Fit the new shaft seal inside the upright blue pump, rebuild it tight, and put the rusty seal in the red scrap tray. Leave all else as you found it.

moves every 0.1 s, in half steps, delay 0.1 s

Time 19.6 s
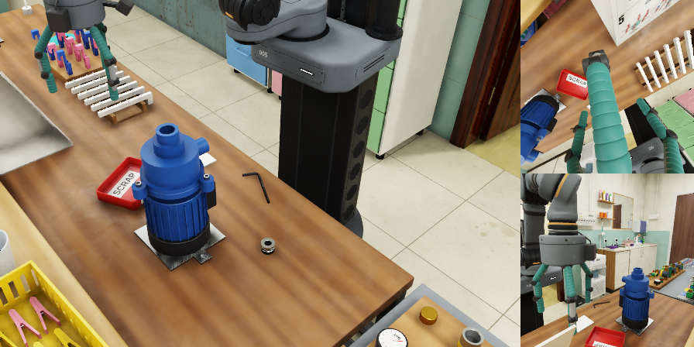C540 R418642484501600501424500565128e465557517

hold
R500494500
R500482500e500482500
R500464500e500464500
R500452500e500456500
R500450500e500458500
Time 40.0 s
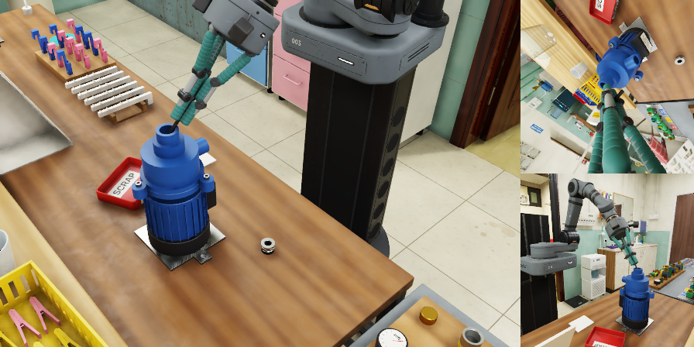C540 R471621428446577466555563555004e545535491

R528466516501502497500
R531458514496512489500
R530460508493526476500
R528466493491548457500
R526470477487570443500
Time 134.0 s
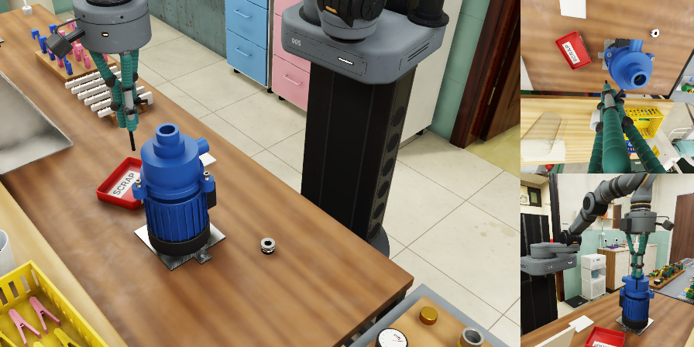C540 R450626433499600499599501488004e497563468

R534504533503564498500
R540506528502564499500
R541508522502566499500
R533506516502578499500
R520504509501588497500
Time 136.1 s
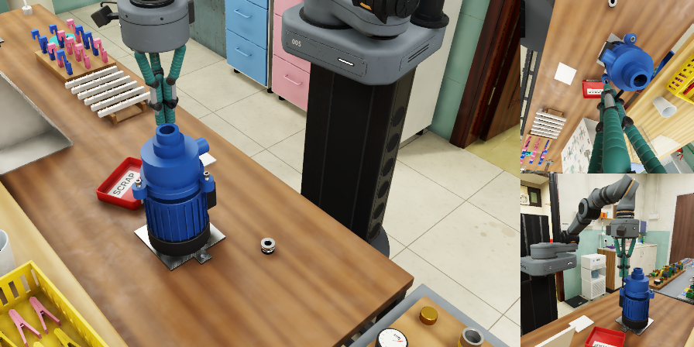C540 R461630440499600500557500418004e509564474

R499506498502386499500e501488502
R499506498500386500500
R499506498500386500500
R499506498501386502500
R499506498501384502500e503490501
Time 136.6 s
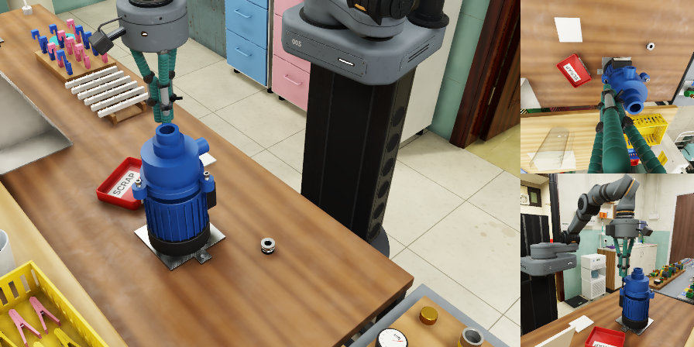C540 R461630440500600500599500512004e509559474

R499506498500384500500
R499506498500384500500
R498506497500386500500
R498506497500386500500
R498506497500386500500e502492503
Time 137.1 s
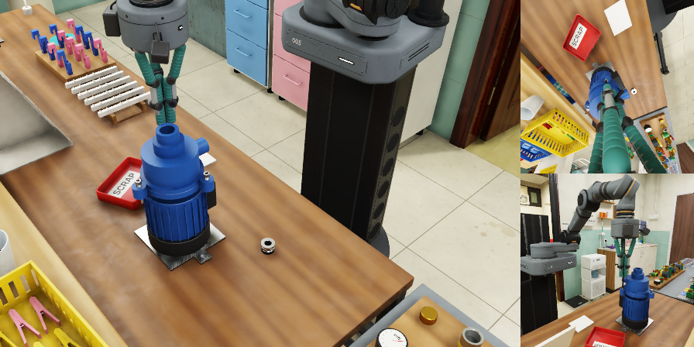C540 R461630440500600500536500593004e509555474

R500506496498384501500
R500506496498384501500
R500506496500386500500
R500506496500386500500
R500506496500384500500e501494502
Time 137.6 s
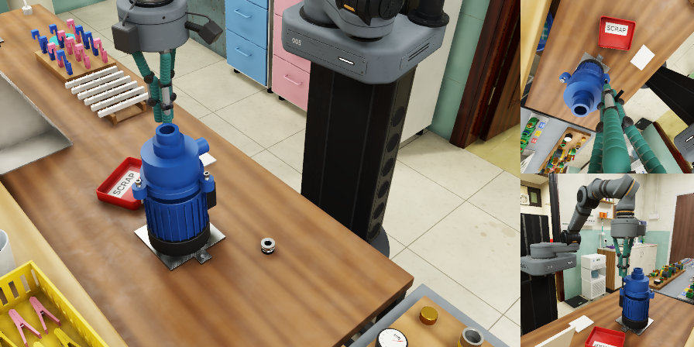C540 R461630440500600500434500575004e509552475

R500506496498384501500
R500506496498384501500
R500506496500386500500
R500506496500386500500
R502506496500384500500e501496502
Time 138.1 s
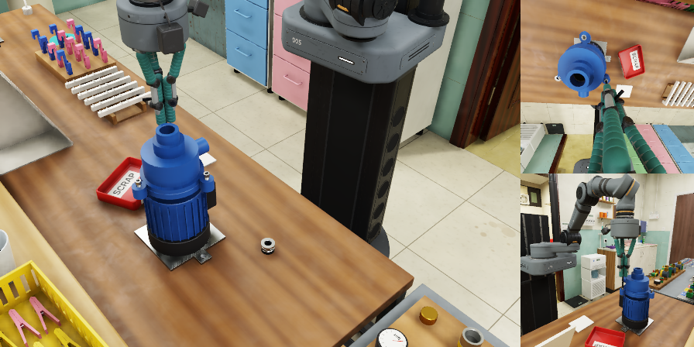C540 R461630440500600500403500476004e508549475

R502506496498386501500
R502506496501386502500
R501506497500392500500
R501506497499432498500
hold
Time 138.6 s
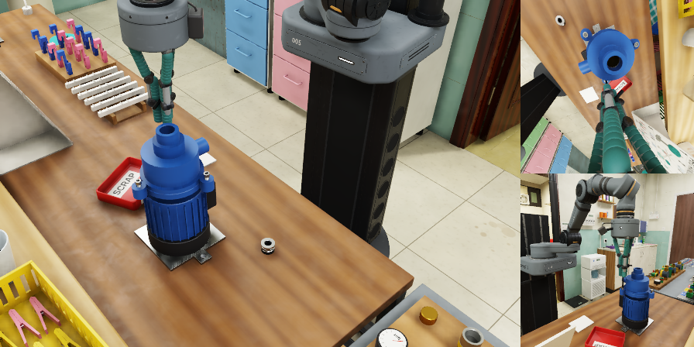C540 R461630440500600500468500405004e507547476

R502508496500496500500
hold
R501506497
R502500499499498498500
R502494499499504498500
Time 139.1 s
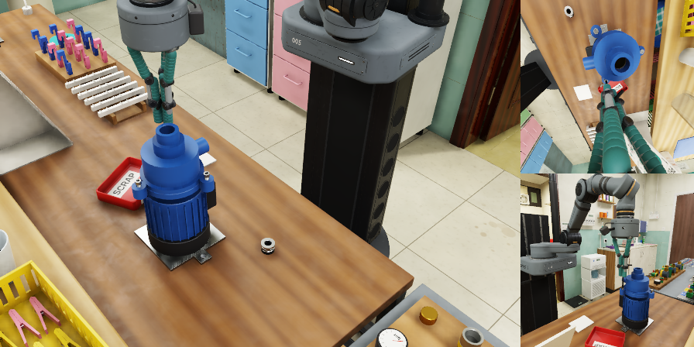C540 R461630440500600500473500404004e508547476

R503494501499544498500
R501496502500588500500
R500498500500608500500e507514496
R500500500499612498500
R500502500499612498500
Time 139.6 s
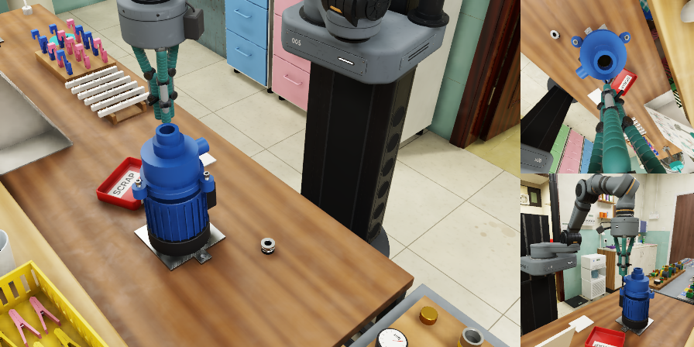C540 R462629440500600500420500440004e509549476

R500500500500610500500
R500500500500612500500
R501500497499612498500e502518496
R499500498499610498500
R500500500499612498500
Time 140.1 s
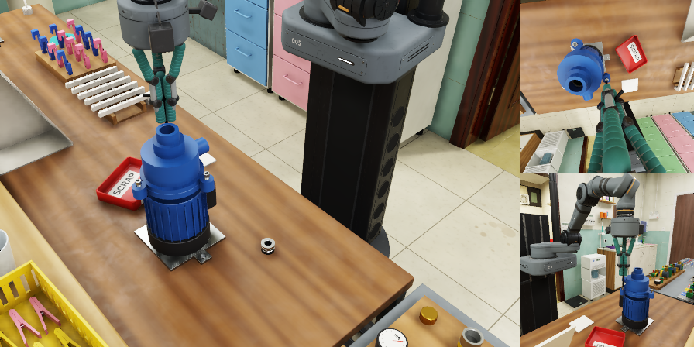C540 R462629440500600500409500541004e509552475

R500500500500612500500
R500500500500612500500
R500500500500612500500
R499500498497610499500e499516498
R497500499497612499500
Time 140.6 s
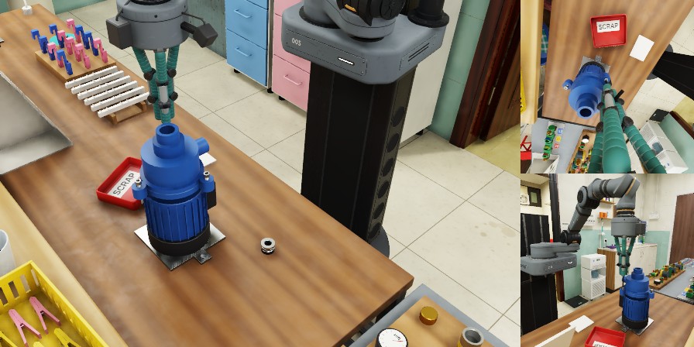C540 R462629440500600500493500600004e509555474

R500500500499612498500
R500500500500612500500
R498502501500612500500e501518497
R499500503500610500500
R501500502499610498500
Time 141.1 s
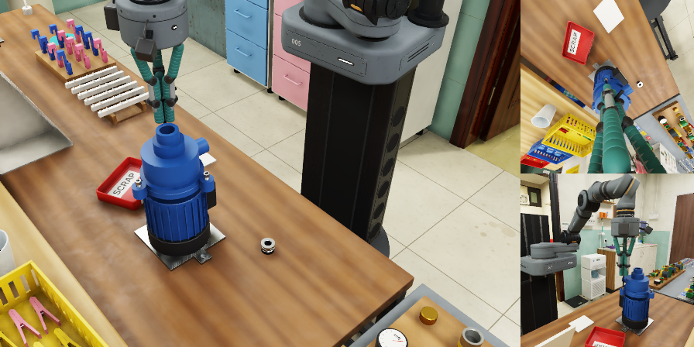C540 R461629440500600500584500554004e510559474

R500500500499612498500
R500500500499614498500e495520496
R500500500500612500500
R501502502500612500500
R501502502499610498500
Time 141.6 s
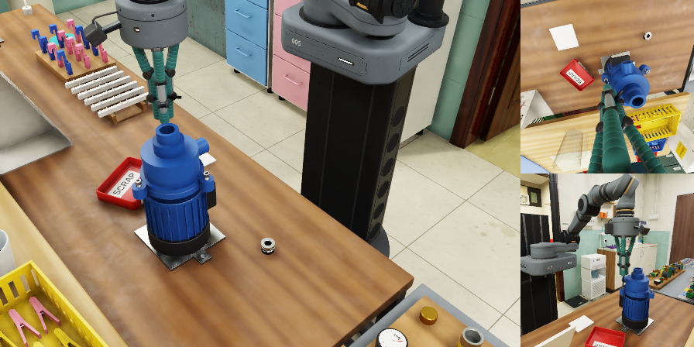C540 R461629440499600500588500452004e510563474

R501504502499604498500e495524496
R500508500502564499500
R500510500502514499500
R499508498500454500500
R499508498500404500500
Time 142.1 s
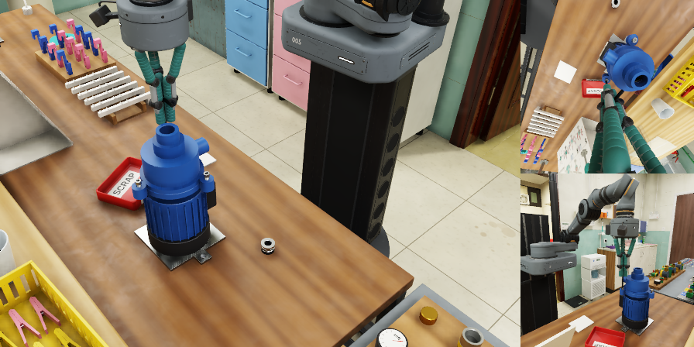C540 R461630440500600500551500414004e509566474

R499508498500384500500
R501508497502382499500
R501508497503382501500
R501508497500382500500e501492502
R502508499500380500500
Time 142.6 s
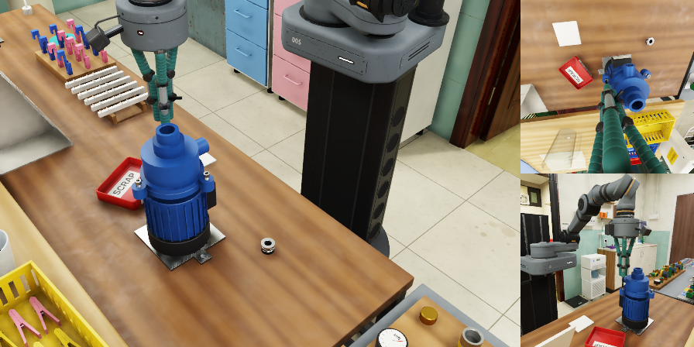C540 R461630440499600500600501503004e509561474

R501508497500380500500
R501508497502382499500
R501508497502380499500
R502508499502380499500e501492502
R502508499500380500500
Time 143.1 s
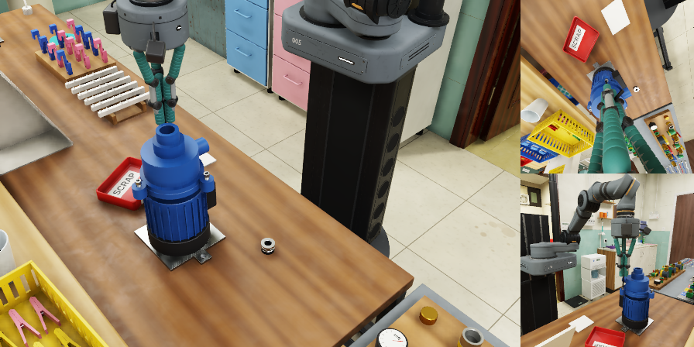C540 R461630440499600500541500591004e510556474

R502508499500380500500
R502508499502382499500
R502508499502382499500
R502508499502380499500
R500508500503380501500e496498498
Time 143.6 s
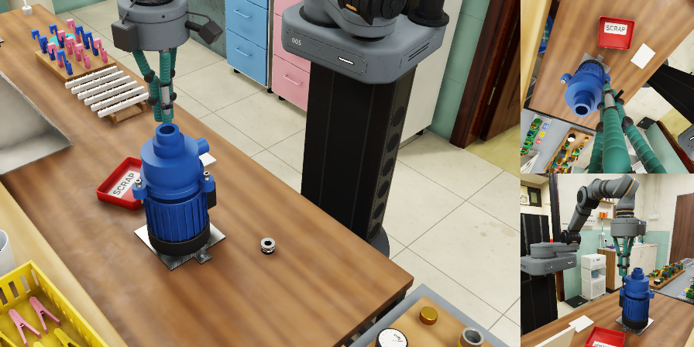C540 R461630440500600499436500577004e509552475

R500508500503380501500
R500508500502380499500
R500508500502382499500
R500508500500380500500
R500508500501380502500
